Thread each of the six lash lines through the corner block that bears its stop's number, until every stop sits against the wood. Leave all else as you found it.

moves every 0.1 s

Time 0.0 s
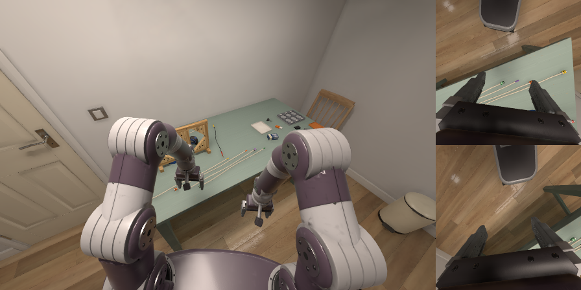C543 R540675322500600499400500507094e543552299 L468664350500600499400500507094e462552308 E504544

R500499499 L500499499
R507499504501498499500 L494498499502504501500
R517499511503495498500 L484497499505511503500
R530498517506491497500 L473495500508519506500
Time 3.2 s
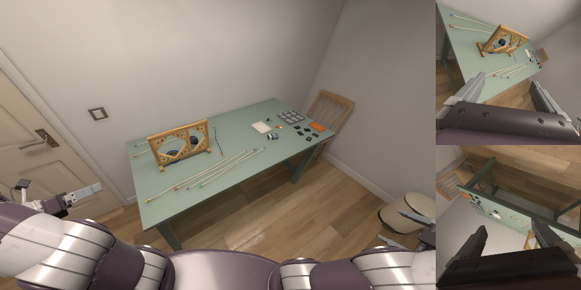C543 R639634297490566574435552445094e596548255 L389625325545544577582445484094e409550271 E504544

L500499500501500500500
hold
L500500500 B504496504
B510491510
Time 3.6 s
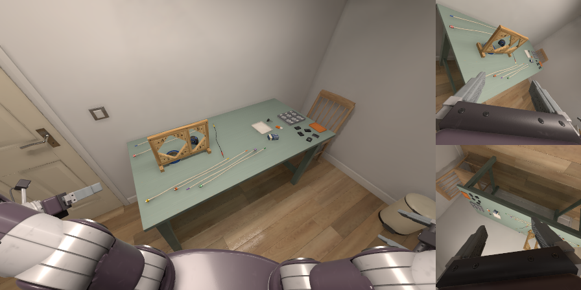C543 R640634297490566574435552445094e596548256 L389625325545544578582445483094e410550272 E504544

R502500502500499500500 B517484516
B523478522
B530473528
B535468533
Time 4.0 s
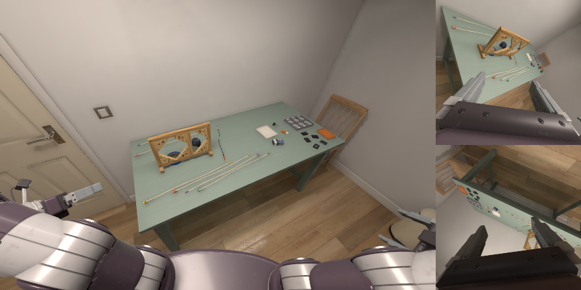C543 R640634297490566575436553445094e594549253 L389625326545544578582445483094e408550272 E504544

B540463538
B545460543
B549457546
B551454548
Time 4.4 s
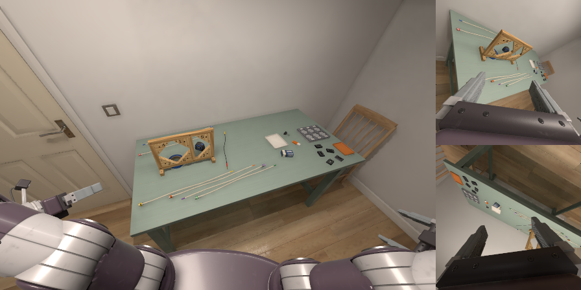C543 R640634297490566574436553445094e593548251 L389625325545544578582445483094e407550271 E504544

B553453550
B554452551
B554452550
B553453550
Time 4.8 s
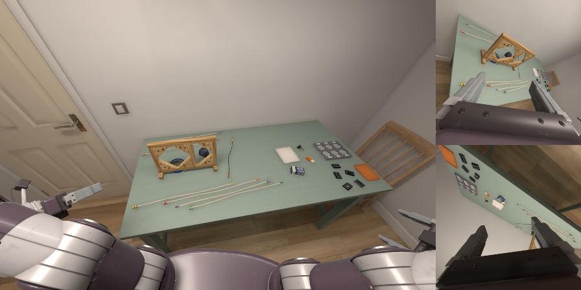C543 R639634297490566574435552444094e593548251 L389625325545544578582445483094e406550271 E504544

B551455548
R498499501 B548457545
B545461541
B540465538
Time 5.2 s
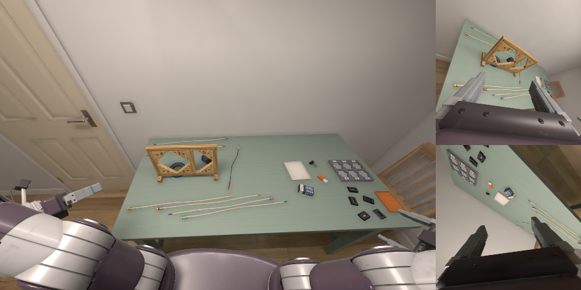C543 R639635297489566574435552444094e593548251 L389625325545544578582445483094e407550270 E504544

B534469533
B528474527
B522479521
B516485515
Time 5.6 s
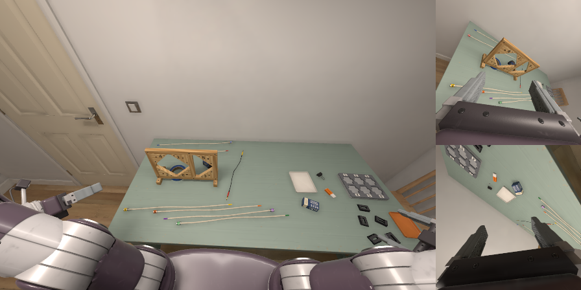C543 R639635297489566574435552444094e595548254 L389625325545544578582445484094e408550271 E504544

B509492508
hold
hold
hold
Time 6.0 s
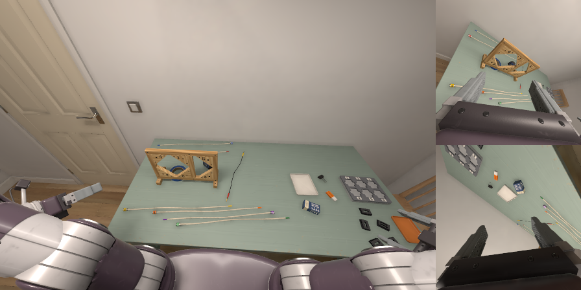C543 R639634297490566574436553444094e596548255 L389625325545544578582445483094e409550271 E504544

hold
hold
hold
hold
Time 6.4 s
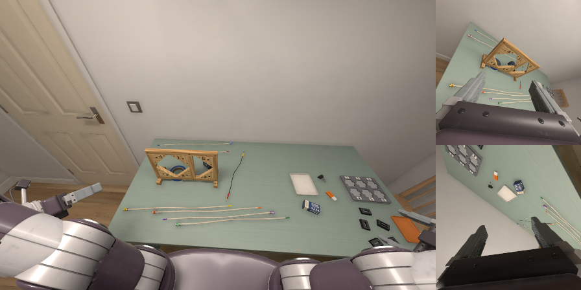C543 R639634297490566574435552444094e596548255 L389625325545544578582445483094e409550271 E504544

hold
E500501
E495513
E488531
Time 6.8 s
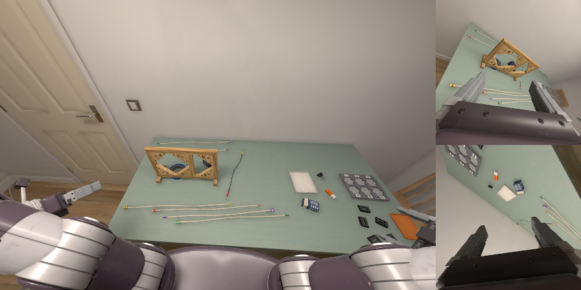C543 R639634297489566574436552444094e596548255 L389625325545544578582445484094e409550271 E504544

E483544
E485539
hold
hold
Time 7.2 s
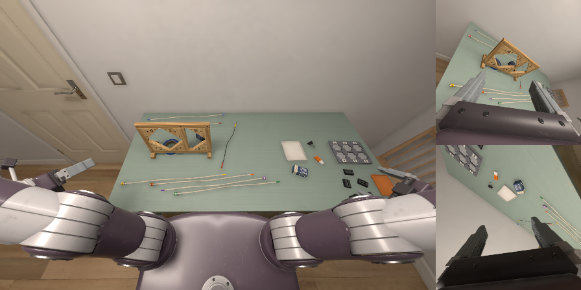C553 R635631308485566574439552440094e594545264 L383622320540544581583445489094e407547268 E500554

hold
hold
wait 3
B504502499
B513506495
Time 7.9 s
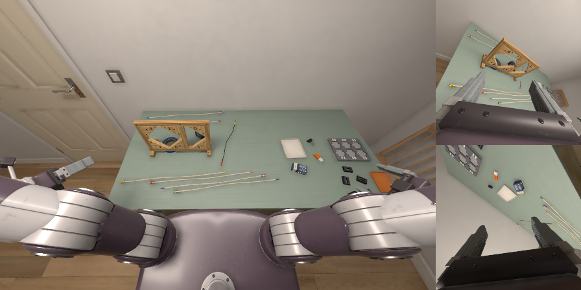C553 R634631309484566574439553440094e593545265 L383621320540544581583445489094e406547268 E500554

B524512490
B535517485
B544522482
B552526479
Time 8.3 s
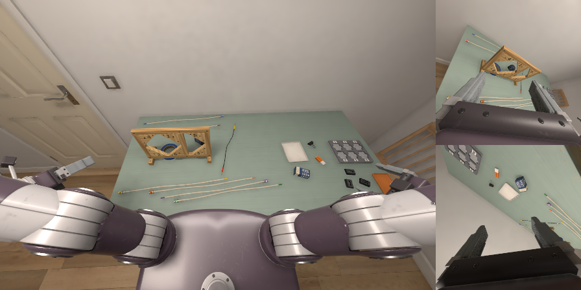C553 R634631310484566574439553440094e592545268 L382621321540544581583445489094e405547272 E500554

B557528477
B559528476
B559528476
B556527477
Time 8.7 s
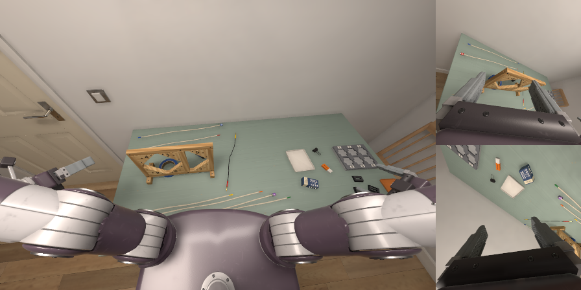C553 R635631309485566574440553440094e594545264 L383622320540544581583445489094e407547267 E500554

B551525480
B543521483
B533516486
B522511491
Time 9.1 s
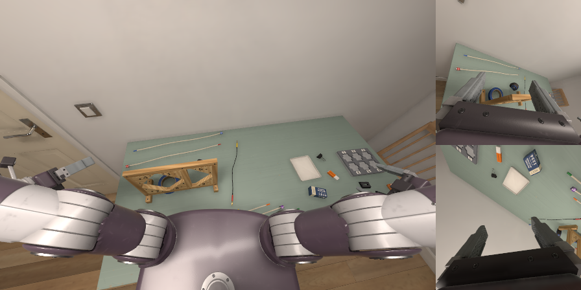C553 R635631308485566573440552440094e595545262 L383622319540544580583445489094e408547266 E500554

B511506496
hold
hold
hold
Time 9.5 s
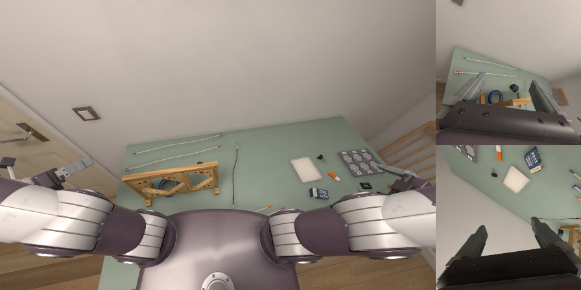C553 R634631309485566574439553440094e594545264 L383622320540544581583445489094e407547268 E500554

hold
hold
R499501501 L499502501
R500507500e500507500 L500507500e500507500
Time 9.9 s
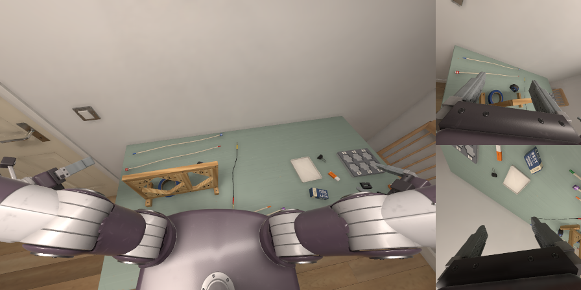C553 R634631309485566573440552440094e594545264 L383622320540544581583445489094e406547267 E500554

R500514499e500515500 L500514499e501515500
R500518500e499519500 L500517500e501519500
R500515501e499516500 L500514501e501516500
R500508501e499509500 L500508501
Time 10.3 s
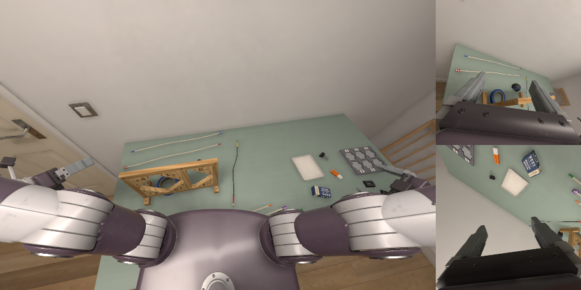C553 R634631309484566574439552440094e594545264 L383622320540544581583445489094e406547268 E500554

hold
hold
R497503505500498500460 L498501506501496493460
R493506511500495501460 L495501513503492485460
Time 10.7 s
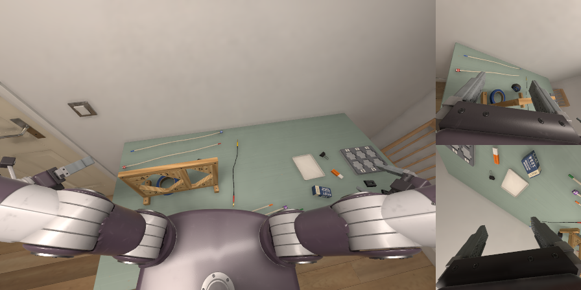C553 R634631310484566573440553440079e594545265 L382622321540542582581442490092e406547268 E500554

R488508518500493501460 L492500521505489477460
R486510521500492501482 L490499525506487472500
R485511522500491500500 L489499527506486469500
R487510520500492500500 L488499526506487467500
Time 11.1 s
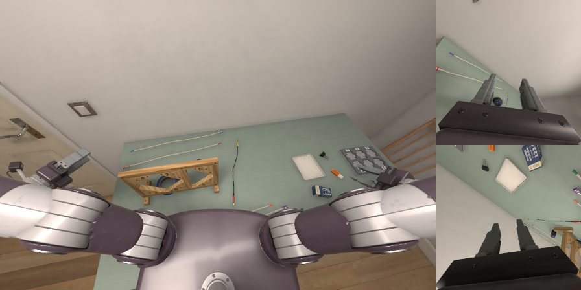C553 R630635316476566571446552434036e597547269 L379622329537524590559420497052e398554271 E500554

R490507515500494501500 L487499526507487467500
R493505510500496501500 L486499526507487467500
R496502505 L486499526507488466500
L485500525507489466500
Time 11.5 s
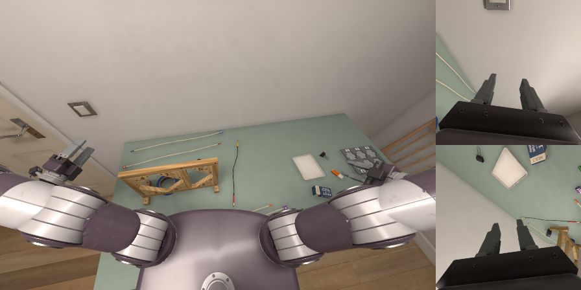C553 R626638322469566569451551429036e598549273 L373621341525497597510401495052e392563277 E500554

L484502524507489466500
L483503524507489466500
L483504524507489466500
R500500500 L482505524507490466500
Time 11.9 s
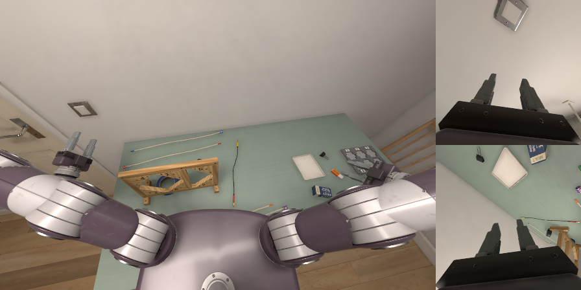C553 R626638322470566569451551429036e598549273 L366623352505481598463409484052e389571285 E500554

L482506524508490466500
L481507523509490466500
L482508522509490467500
L482509520510490467500
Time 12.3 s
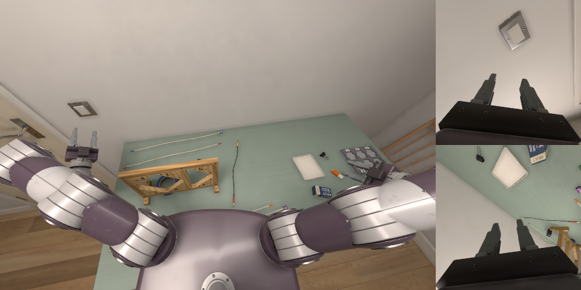C553 R625638322470566569451551429036e598549273 L358626362480473594428439467052e390577296 E500554

L483510519512489467500
L485510518513489468500
L487511516514490468500
L489512514515490469500
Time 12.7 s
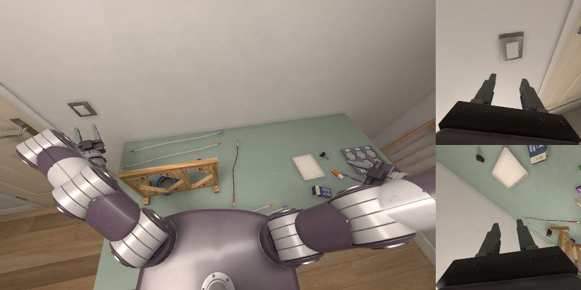C553 R625638322470566569451551429036e598549272 L352630370454472584416484449052e395582307 E500554

L491511512517490470500
L493512511519490470500
L495513510520490471500
L498514508520489472500
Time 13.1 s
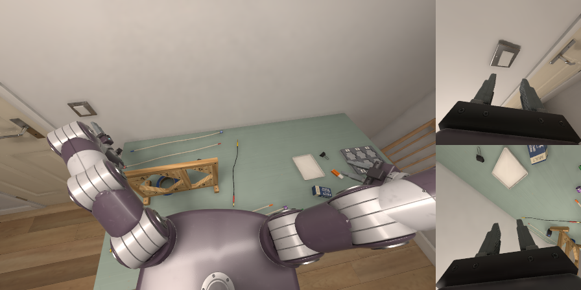C553 R625638322470566569451551429036e598549272 L348636375432476570427533440052e403585317 E500554

L500515506521489473500
L503516506523489473500
L505517505524489474500
L507518504524489475500
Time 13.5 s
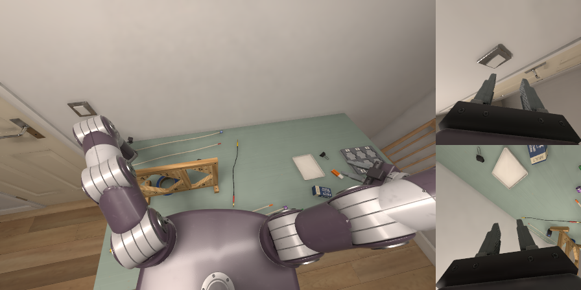C553 R625638322470566569451551429036e598549272 L349643378415486552457574449052e412588325 E500554

L508519504524489475500
L509521503524489475500
L510522502524488476500
L510522501525488476500
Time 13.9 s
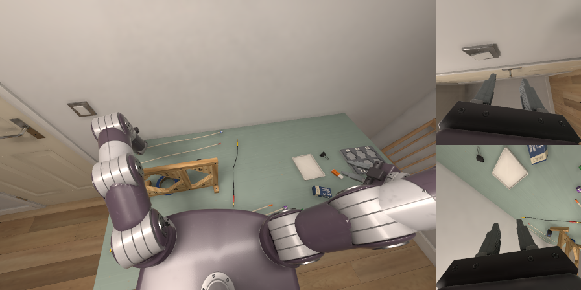C553 R625638322470566569451551429036e597549272 L353652379406503535494597476052e421589331 E500554

L511522501525487477500
L511522500524487478500
L512522500524486478500
L512522500524485478500
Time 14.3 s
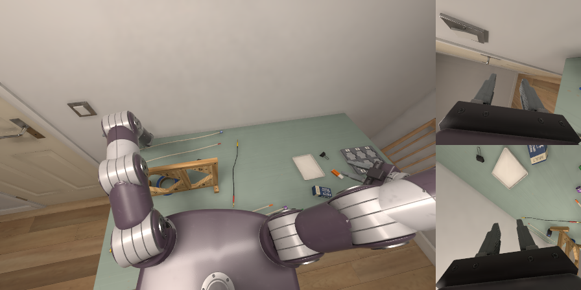C553 R625638322470566569451551429036e597549272 L357661379405523521527595514052e426590333 E500554

L512521500524485479500
L512520500524484479500
L513520502524484480500
L514520503524483480500
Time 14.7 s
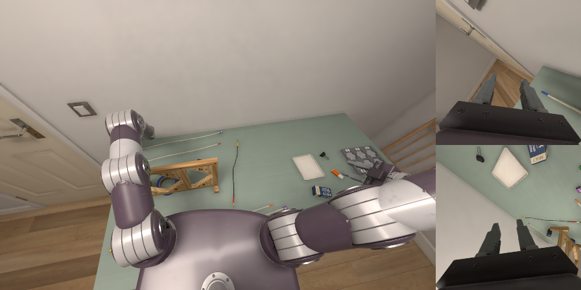C553 R625638322470566569451551429036e597549272 L363671380412546512544572553052e428589334 E500554

L515520505524483481500
L515519508525482481500
L515521509524482481500
L515523511524482481500
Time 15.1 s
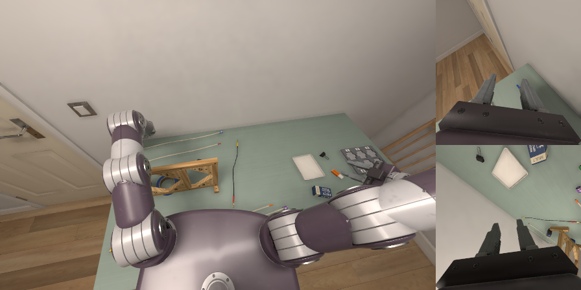C553 R625638322470566569451551429036e597549272 L369679384424565510541535584052e428590334 E500554

L514529512523483483500
L512534512520485485500
L508533507513490490500
L504528503507495495500
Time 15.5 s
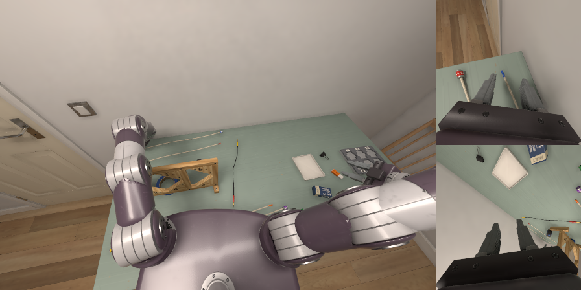C553 R625638322470566569451551429036e597549272 L375693388436576514524503597052e427598336 E500554

L501517500
hold
hold
L500499498
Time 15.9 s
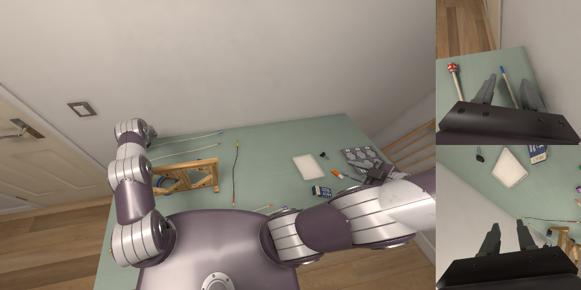C553 R625638322470566569451551429036e597549272 L375697389437576515523500597052e427601336 E500554

hold
L500499499500500499500
hold
R499498498 L499499499
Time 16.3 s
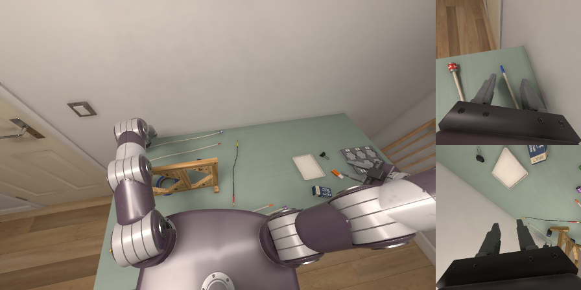C553 R625638322470566569451551429036e597549272 L375697388438577515523500597052e427601336 E500554

hold
hold
hold
L500501500500500500472
L500502502
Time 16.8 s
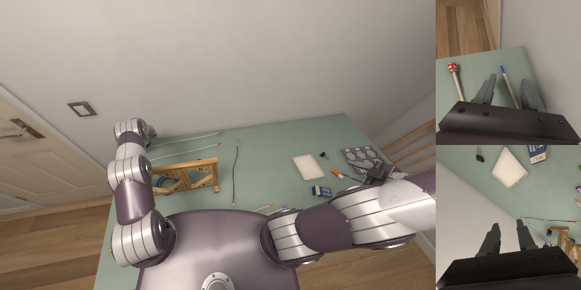C553 R625638322470566569451551429036e597549272 L375697388438577515523500597052e427601336 E500554

L500503503
L500504503
L501504502
L501504502
